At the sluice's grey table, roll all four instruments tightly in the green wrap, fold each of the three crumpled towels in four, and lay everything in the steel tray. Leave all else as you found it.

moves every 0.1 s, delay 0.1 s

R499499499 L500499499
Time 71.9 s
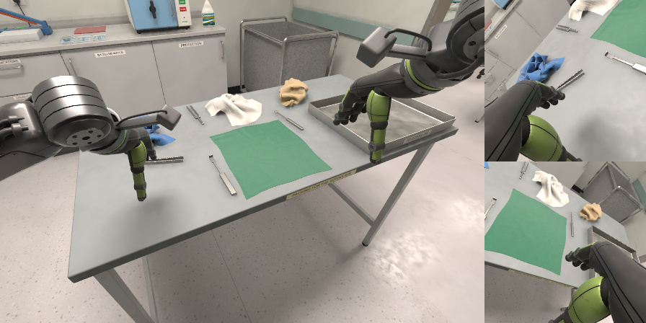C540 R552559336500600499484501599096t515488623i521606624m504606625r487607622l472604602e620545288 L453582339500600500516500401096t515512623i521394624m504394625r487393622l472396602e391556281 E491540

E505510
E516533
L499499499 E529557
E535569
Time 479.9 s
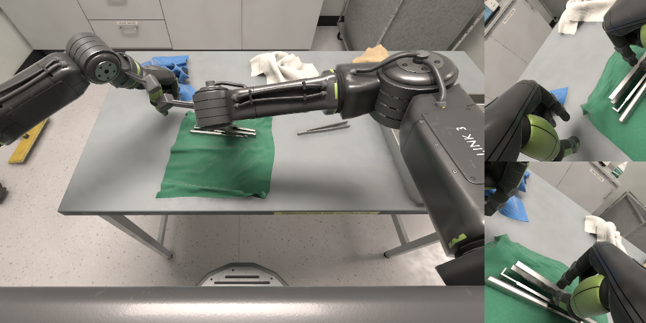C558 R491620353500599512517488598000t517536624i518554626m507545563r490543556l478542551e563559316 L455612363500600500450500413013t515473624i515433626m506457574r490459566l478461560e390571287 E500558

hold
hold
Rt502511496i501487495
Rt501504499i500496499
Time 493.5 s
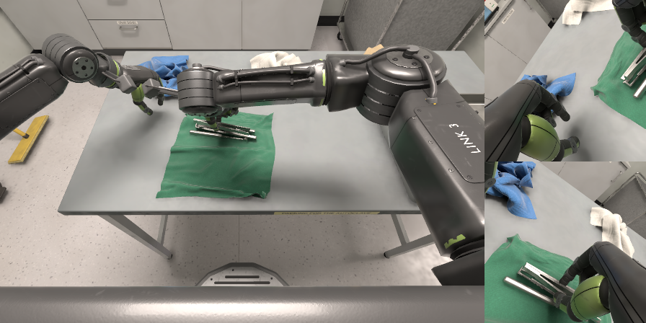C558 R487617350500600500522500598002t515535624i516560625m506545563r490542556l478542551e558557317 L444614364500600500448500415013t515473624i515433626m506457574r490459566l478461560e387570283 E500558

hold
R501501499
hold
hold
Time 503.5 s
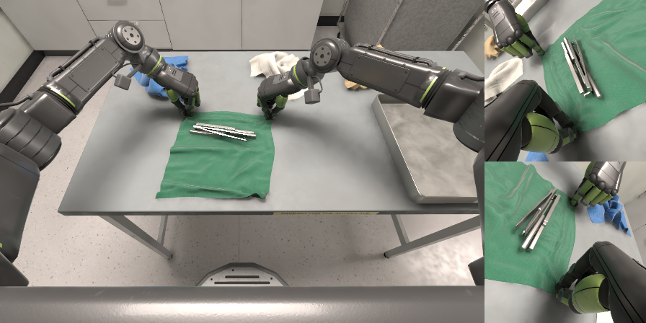C558 R521625364500600500403500526000t513542624i519549625m506544572r490540564l479539558e596563306 L464624368500600500400500508000t515461625i517448626m506456569r490459562l479460555e414575305 E500558

Rm500500497r500500497 Lm500500497l500500498
Rm500500497l500500498 Lm500500497r500499497l500500498
Rm500500497r500500497l500500498 Lm500500497l500499498
Rm500500497l500500498 Lm500500497r500499497
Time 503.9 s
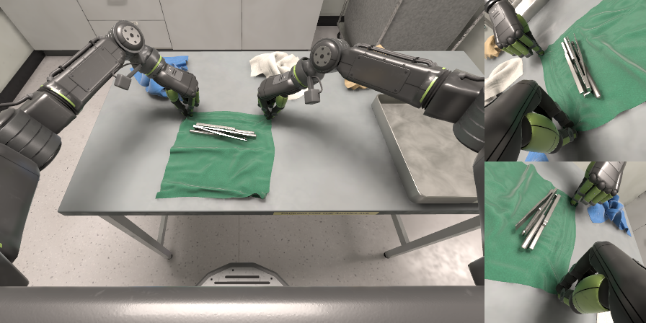C558 R521625364500600500403500526000t511543624i517549625m506544568r490540561l479540555e596563306 L464624368500600500400500508000t515461625i517448626m506456566r490459559l479460553e414575305 E500558

Rm500500497r500501497l500501498 Lm500499498r500499498l500499499
Rm500500497l500501498 Ll500499499
Rr500501498 Lr500499499
Rm500501498 Lr500499499
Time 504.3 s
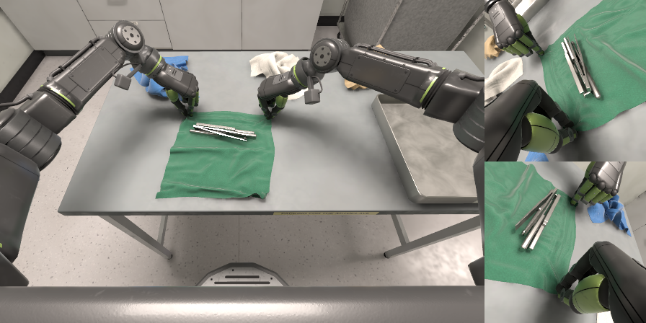C558 R521625364500600500403500526000t511543624i517549625m507544564r490541558l479541552e596563306 L464624368500600500400500508000t515461625i517448626m506456563r490458557l478458551e414575305 E500558

Rr499501499l500501499
hold
Rr499501499
Rr500501499
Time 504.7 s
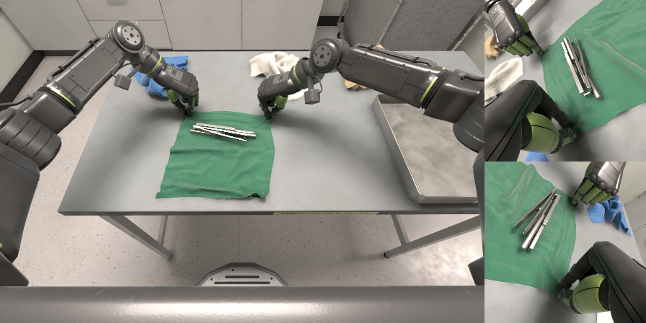C558 R521625364500600500403500526000t511543624i517549625m507545563r490542557l478542551e596563306 L464624368500600500400500508000t515461625i517448626m506455563r490457556l478458551e414575305 E500558

Rr500502499
R500497498 L499500498501500500500
R500495497502499499500 L498498498502501500500
R499491496504499499500 L497495497503501499500
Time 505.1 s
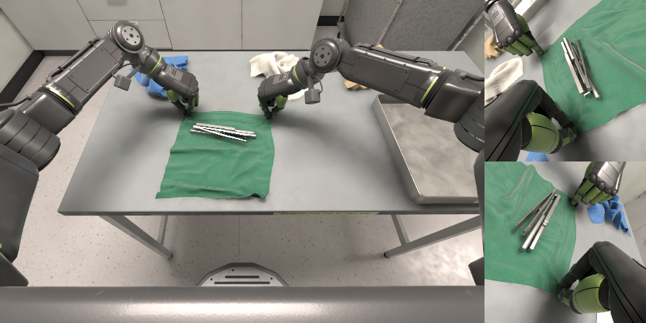C558 R521624363500600500403500525000t511543624i517549625m507545563r490543556l478542551e596563306 L464624368500600501400500508000t515461625i517448626m506455563r490457556l478458551e414575304 E500558

R499487494505499499500 L498493496505501499500
R499484492506499499500 L498491495507501499500
R499483491507498499500 L498489495508502499500e485497492
R498485489508498499500t505508498i501494498r500499500 L497490493508502498500
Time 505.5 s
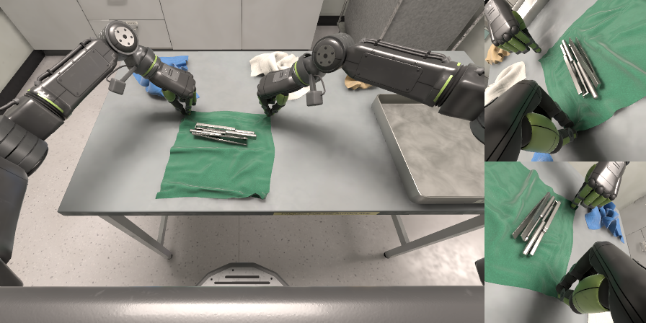C558 R521619361501600509403499523000t511543624i517549625m507545563r490543556l478542551e599559304 L463621367501600509401500510000t515461625i517448626m506455563r490457556l478458551e409576301 E500558

R498486487508499498500m500499503r500499503l501499502 L497491492508501498500
R498487485508500498500t505510497i501491497m500499504r500498504l501499503 L498492491508500499500
R497488484508500499500t504511497i501491497m500500502r500500501l500500501 L498493489508500499500
R497492483508500499500t503508497i501494498m500501498r500501498l500501498e509491494 L498494488508500498500
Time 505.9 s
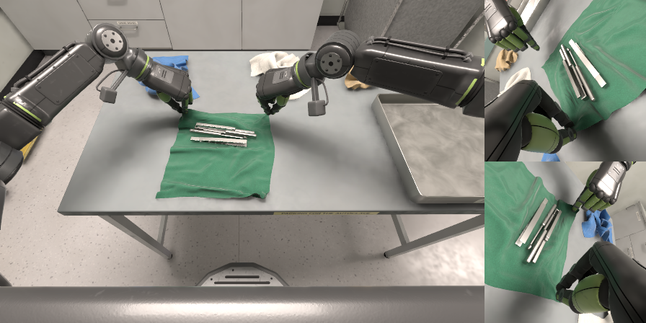C558 R520613356504598521402499522000t512541625i517550625m506544566r490542559l479541553e604555302 L462617364503598521401501512000t515461625i517448626m506455563r490457556l478458551e402575297 E500558

R497494483508500498500t503504498i501498499m500501498r500501498l500500499 L498496489508500498500
R497496483507500498500t502502499i501500500m500499502r500499502l501499502 L499497490507500499500
R498498485506500499500t502502499i500501500m500499506r500498505l501498505 L499498491506500499500
R499499489504500499500t502502499m500499507r500498506l501499505 L499498493504500499500
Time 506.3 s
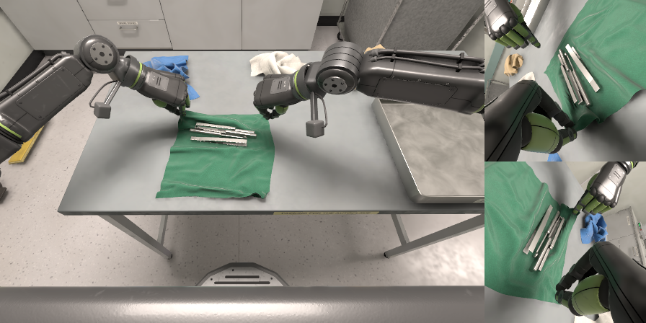C558 R519610350506595532402498522000t513539625i518550625m507544566r490542558l479541553e607552299 L461616361505595532401501512000t515461625i517448626m506455563r490457556l478458551e395576290 E500558

R499499493502500500500m500500505r500499505l500499504 L500499495502500499500
R499498497501500500500t502503499i500501500m500500503
R500499498t501505499i500501500
L500498499
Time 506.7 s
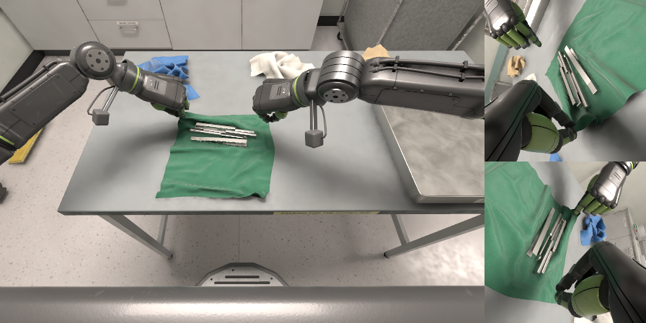C558 R519610348506593535402498522000t513538624i518549625m506544572r490540564l478539558e609552298 L461616359506593535401502512000t515461625i517448626m506455563r490457556l478458551e393577288 E500558

hold
Rt502503499i500502500
hold
hold
hold
Rt501504499
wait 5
Ri500502500
hold
hold
hold
Rt501503499
hold
hold
Rt501504499i500502500
Rm500500499r500500499
Rl501500499
hold
Rt501503499
hold
hold
R500500502499500501500t501502499i500504501
